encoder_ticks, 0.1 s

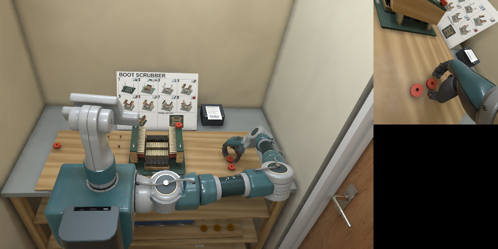R joints 103 86 -120 79 129 -51 -65, 474 -489 42, 0 0 -100, 76 65 0, 42, tips 15 18 124, 24 75 126, 7 75 125, -10 40 66, -21 40 59. Torso joints 683. Base. Camera -424 -153 996, 76 -9 -64, -6 -100 7
3219,3029,678,2951,3514,1462,1309,42,15,18,124,24,75,126,7,75,125,-10,40,66,-21,40,59,683,0,0,2048

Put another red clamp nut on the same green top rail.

3201,3022,674,2944,3532,1476,1292,42,15,18,124,24,75,126,6,75,125,-10,40,66,-21,40,59,683,0,0,2048
